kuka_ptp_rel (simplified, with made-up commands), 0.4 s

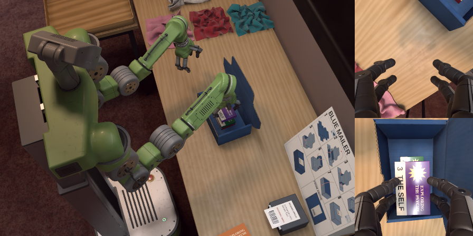R joints -24 7 71 28 48 -120 65, 556 47 883, 8 16 -98, 100 1 8, 50, tips 19 -33 146, 18 33 146, -18 37 146, -18 -41 146. L joints 19 -19 81 56 57 -140 77, 496 328 902, 15 0 -99, -75 -65 -11, 69, tips 19 43 146, 18 -43 146, -18 -43 147, -18 43 147. Torso joints 666. Base. Camera 192 -796 2398, 9 50 -86, 94 -32 -9

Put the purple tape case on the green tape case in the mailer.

R: PTP_REL {A1 -0.45, A2 7.80, A3 -11.26, A4 -4.93, A5 -1.53, A6 6.23, A7 -3.46}
R: GRIP(34.6)
L: PTP_REL {A1 0.00, A2 -0.17, A3 0.11, A4 0.12, A5 0.03, A6 -0.04, A7 0.03}
L: GRIP(69.8)
